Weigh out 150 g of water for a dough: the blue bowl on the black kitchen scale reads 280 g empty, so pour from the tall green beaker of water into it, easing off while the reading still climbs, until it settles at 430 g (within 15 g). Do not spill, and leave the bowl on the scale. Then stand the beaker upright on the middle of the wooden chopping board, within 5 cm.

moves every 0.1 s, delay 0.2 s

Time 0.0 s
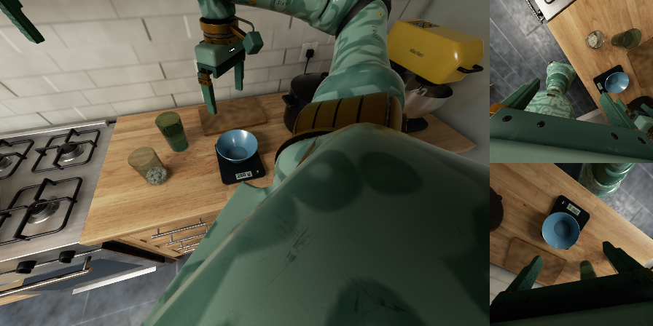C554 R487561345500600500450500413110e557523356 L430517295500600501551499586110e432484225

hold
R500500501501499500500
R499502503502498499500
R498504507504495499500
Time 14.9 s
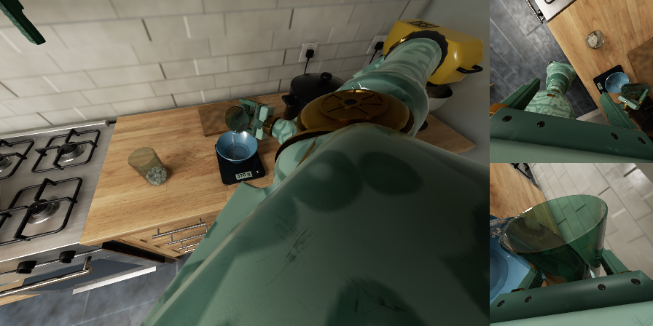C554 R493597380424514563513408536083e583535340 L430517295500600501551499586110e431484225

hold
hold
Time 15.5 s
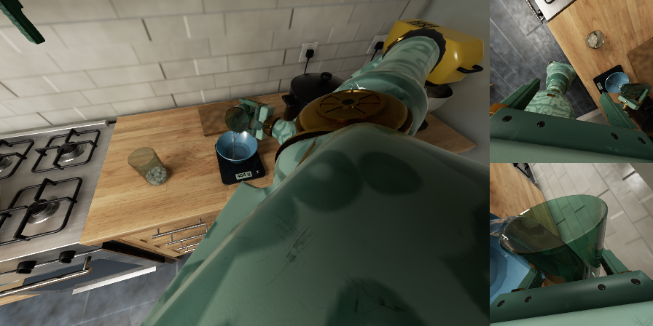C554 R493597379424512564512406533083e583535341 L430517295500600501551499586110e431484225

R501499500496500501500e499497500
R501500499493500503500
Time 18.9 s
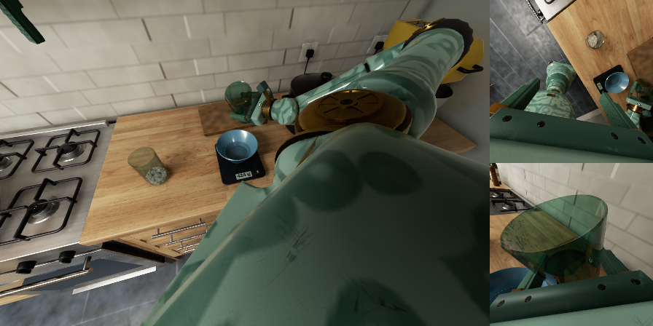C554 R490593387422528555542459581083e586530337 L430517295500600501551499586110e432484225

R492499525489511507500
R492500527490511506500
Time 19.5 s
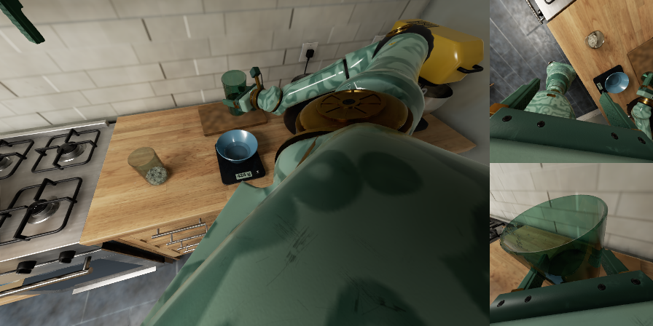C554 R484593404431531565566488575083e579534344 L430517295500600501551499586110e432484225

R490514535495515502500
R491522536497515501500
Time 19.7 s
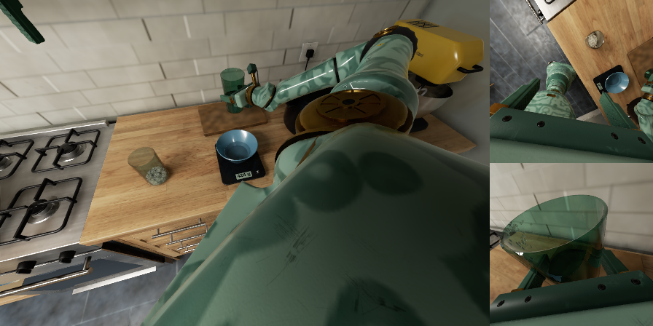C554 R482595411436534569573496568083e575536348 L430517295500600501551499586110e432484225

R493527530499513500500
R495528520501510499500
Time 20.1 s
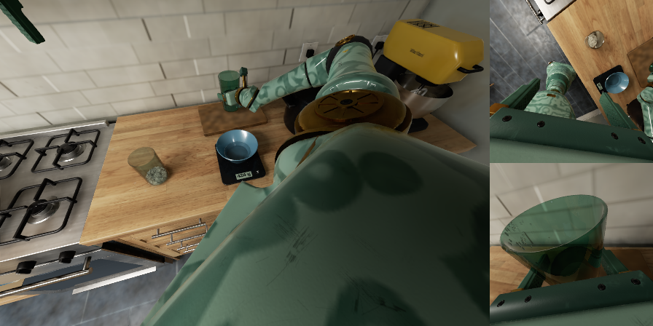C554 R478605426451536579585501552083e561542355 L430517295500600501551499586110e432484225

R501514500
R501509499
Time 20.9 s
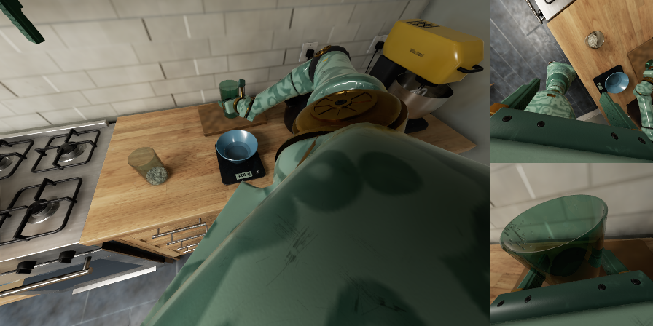C554 R477615428454536581587500549083e552547358 L430517295500600501551499586110e432484225

hold
hold
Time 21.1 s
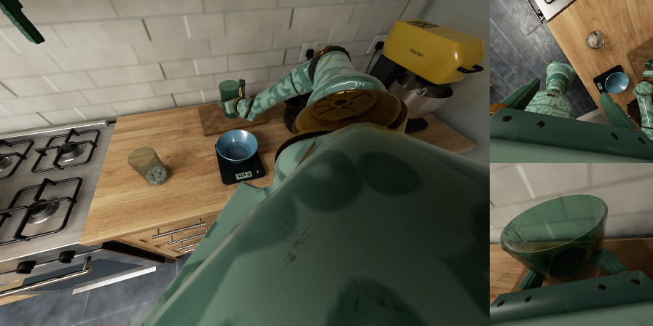C554 R477615428454536581587500549083e552547358 L430517295500600501551499586110e432484225

hold
R500497499
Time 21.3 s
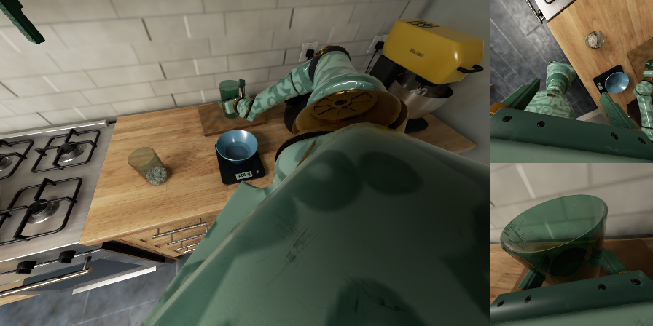C554 R477615428454536581587500549083e552547358 L430517295500600501551499586110e432484225

hold
hold
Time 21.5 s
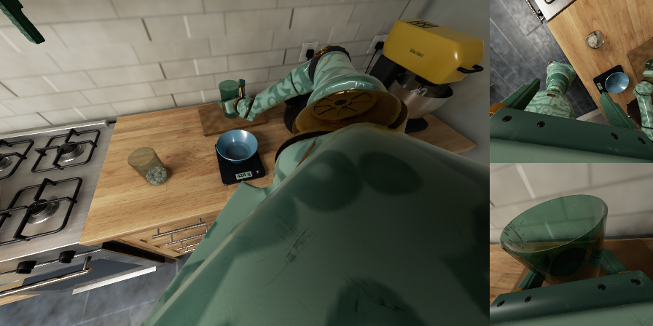C554 R477615428454536581587500549083e552547358 L430517295500600501551499586110e432484225

hold
R501499499
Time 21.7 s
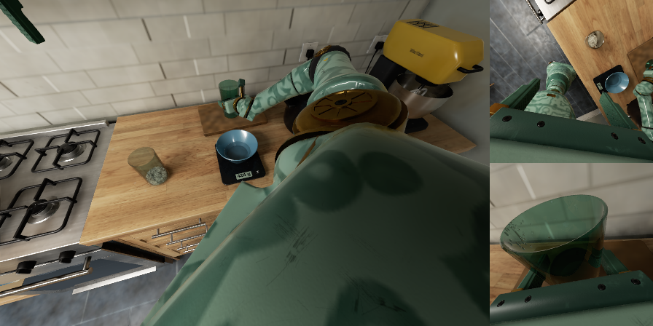C554 R477615428454536581587500549083e552547358 L430517295500600501551499586110e432484225

R501501499
R500503499
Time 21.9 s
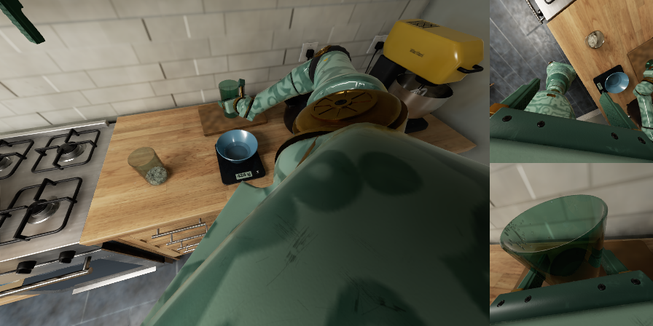C554 R477615428454536581587500549083e552547358 L430517295500600501551499586110e432484225

R500498499
hold
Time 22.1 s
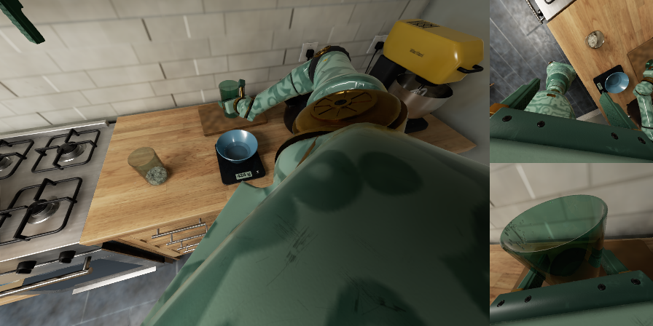C554 R477615428454535581587500549083e552547358 L430517295500600501551499586110e432484225

hold
hold
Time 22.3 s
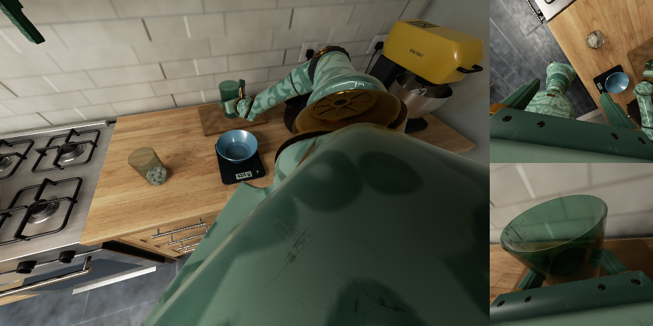C554 R477615428454536581587500549083e552547358 L430517295500600501551499586110e432484225

hold
hold
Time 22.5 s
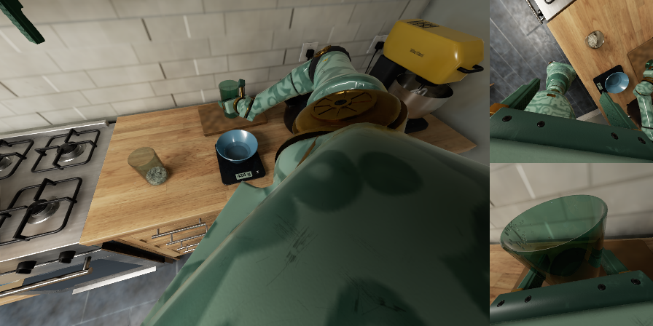C554 R477615428454536581587500549083e552547358 L430517294500600501551499586110e432484225

R500499499500500500527
hold
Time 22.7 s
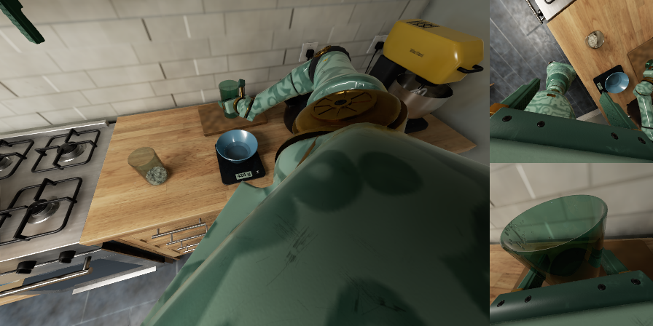C554 R477615428454536581587500549083e552547358 L430517295500600501551499586110e432484225

R500499499
hold
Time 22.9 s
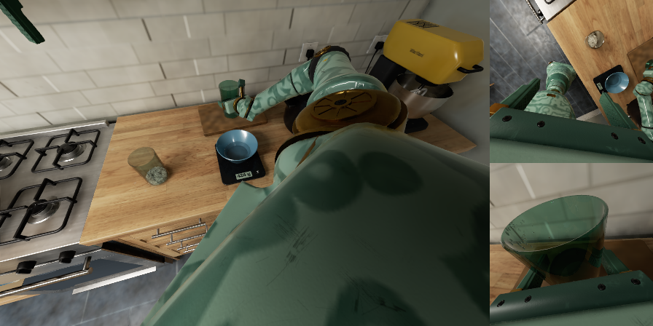C554 R477615428454535581587500549100e552547358 L430517295500600501551499586110e432484225

hold
R502500497
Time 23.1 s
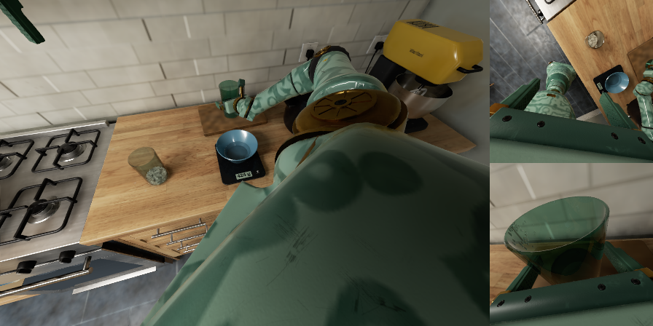C554 R477615428454535581587500549110e552547358 L430517295500600501551499586110e432484225

R504498493
R508496485
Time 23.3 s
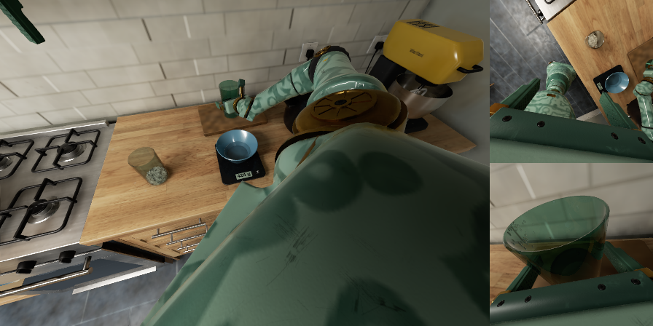C554 R477615427454536581587500550110e552547358 L430517295500600501551499586110e432484225

R513494478
R516490472
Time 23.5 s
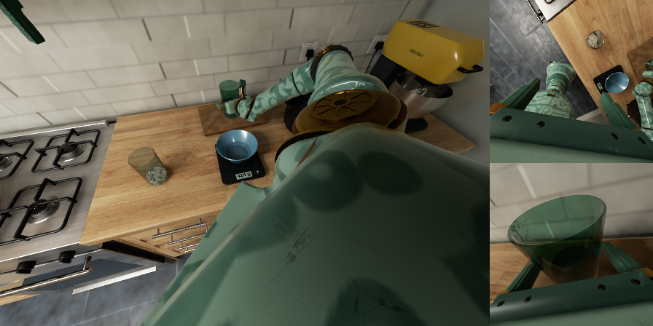C554 R479614426454536581587499549110e553547358 L430517295500600501551499586110e432484225

R518485468
R517480468
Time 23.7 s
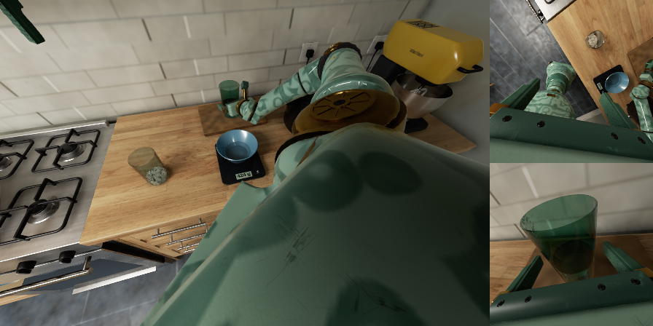C554 R483612418454536581587500549110e559544356 L430517295500600501551499586110e432484225

R516475471
R512472478
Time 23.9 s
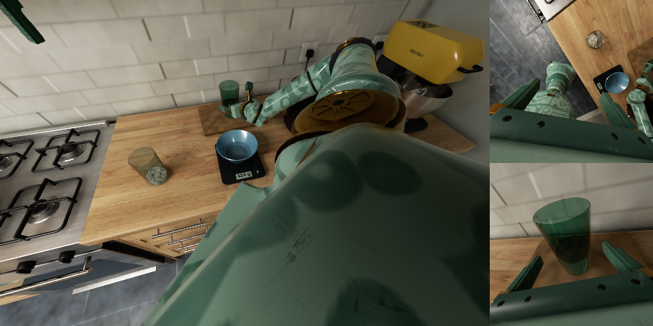C554 R486610413454536581587499549110e562542355 L430517295500600501551499586110e432484225

R508471485
R505476491
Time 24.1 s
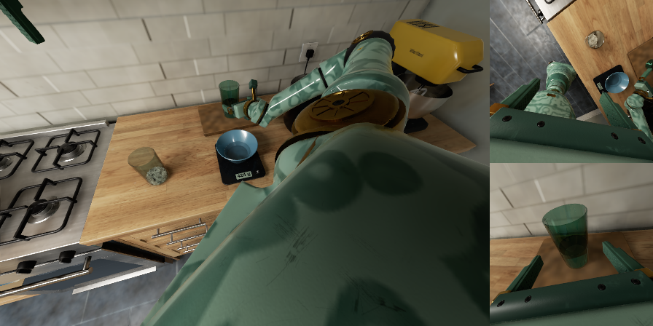C554 R489604407454536581587499549110e568539352 L430517295500600501551499586110e432484225

R503484495
R501491498
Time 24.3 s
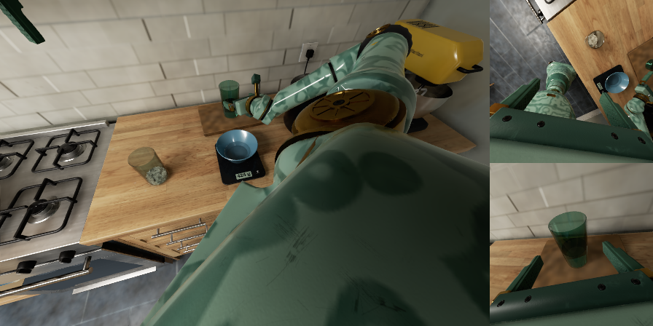C554 R490598405454536581587499549110e573535349 L430517295500600501551499586110e432484225

hold
hold
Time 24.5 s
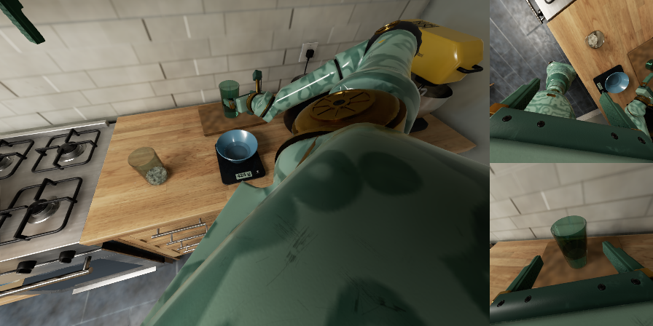C554 R491595404454536581587499549110e575534348 L430517295500600501551499586110e432484225

hold
hold
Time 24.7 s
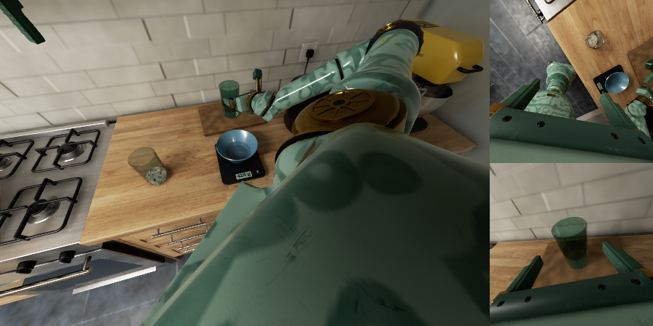C554 R491595404454536581587499550110e575533347 L430517295500600501551499586110e432484225

hold
R500501500
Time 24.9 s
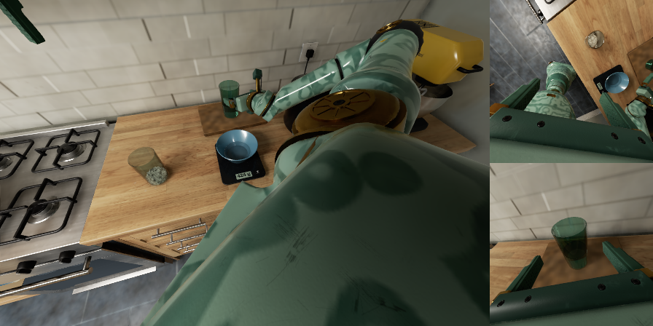C554 R491595404454536581587499550110e575533347 L430517295500600501551499586110e432484225

hold
R500500500499500500500
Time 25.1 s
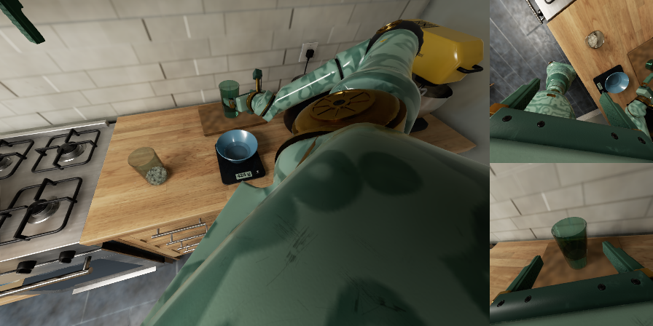C554 R491595404454536581587500550110e575533347 L430517295500600501551499586110e432484225

hold
hold
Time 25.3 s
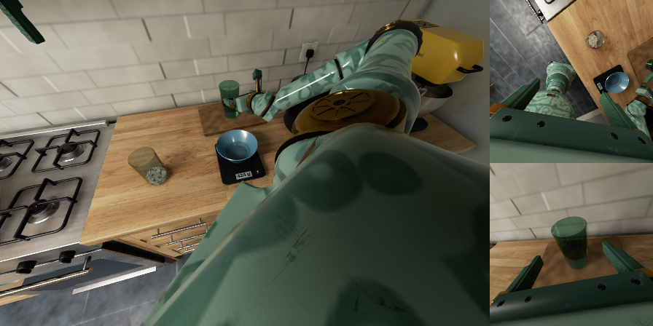C554 R491595404454536581587500550110e575534347 L430517295500600501551499586110e432484225

hold
hold
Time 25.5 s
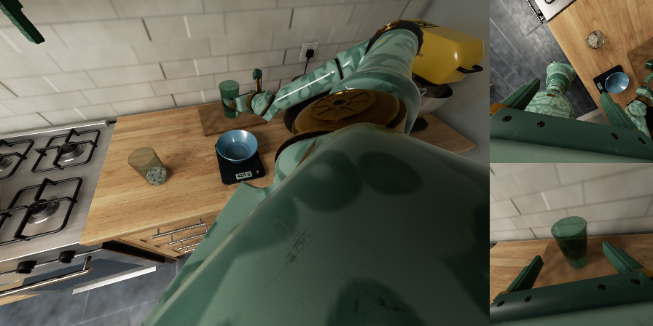C554 R491595404454536581587500550110e575533347 L430517295500600501551499586110e432484225

hold
hold
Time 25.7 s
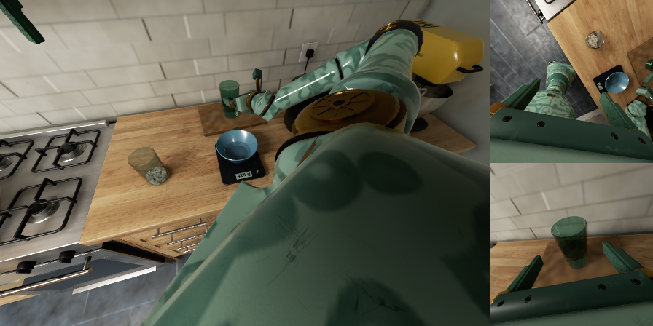C554 R491595404454536581587500550110e575533347 L430517295500600501551499586110e432484225

hold
hold
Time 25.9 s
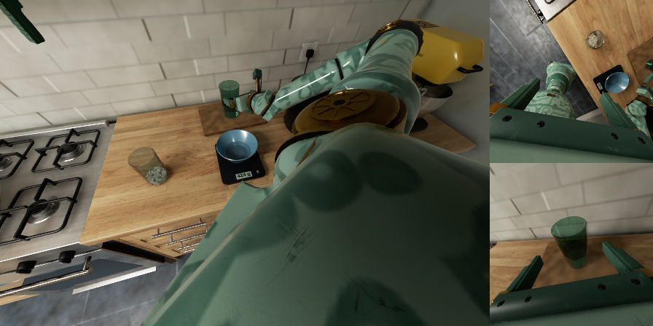C554 R491595404454536581587500550110e575533347 L430517295500600501551499586110e432484225

hold
hold
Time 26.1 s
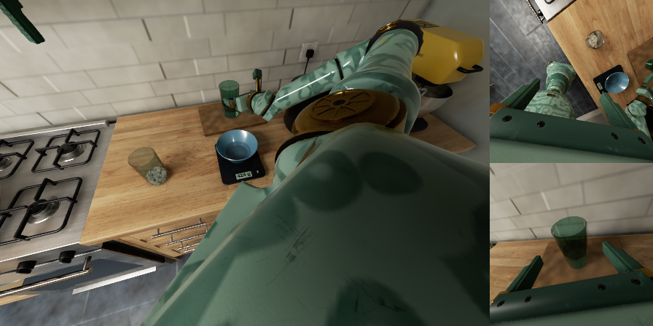C554 R491595404454536581587500550110e575533347 L430517295500600501551499586110e432484225

hold
hold
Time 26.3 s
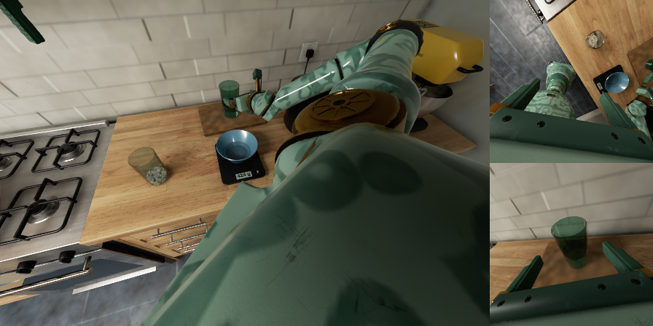C554 R491595404454536581587500550110e575533347 L430517295500600501551499586110e432484225

hold
hold
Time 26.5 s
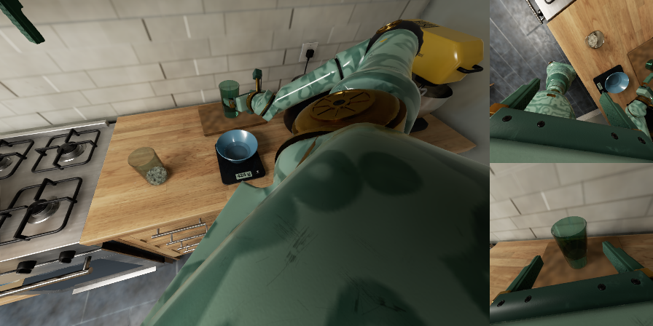C554 R491595404454536581587500550110e575533347 L430517295500600501551499586110e432484225

hold
hold
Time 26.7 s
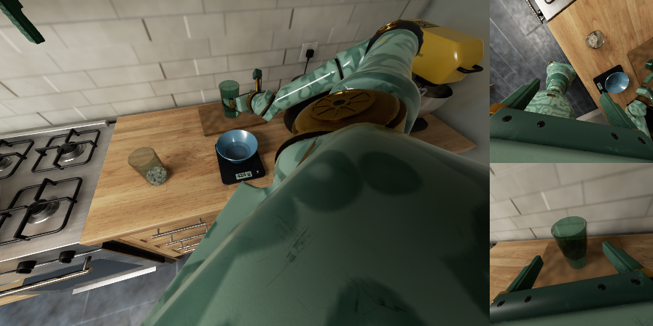C554 R491595404454536581587500550110e575533347 L430517295500600501551499586110e432484225

done
